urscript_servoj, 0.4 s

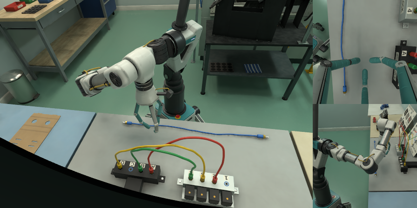R joints 117 95 -69 104 -83 117 -89, 405 -501 105, 9 0 -100, 17 -99 1, 28, tips 0 -20 199, 17 10 199, -18 10 199. Torso joints 165. Base. Camera 814 -771 712, -58 42 -70, 65 76 -8
servoj([2.0380, 1.6620, -1.2104, 1.8238, -1.4556, 2.0379, -1.5536])
rq_move(214)
set_thumb([0.000, -0.020, 0.199])
set_index([0.017, 0.010, 0.199])
set_middle([-0.018, 0.010, 0.199])
set_torso([0.165])
set_base([0.000, 0.000, 0.0000])

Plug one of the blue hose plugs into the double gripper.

servoj([1.4594, 1.7031, -0.7039, 1.8185, -1.4100, 2.0307, -1.6526])
set_thumb([0.000, -0.021, 0.199])
set_index([0.017, 0.010, 0.200])
set_middle([-0.018, 0.011, 0.199])
set_base([0.000, 0.000, 0.0001])
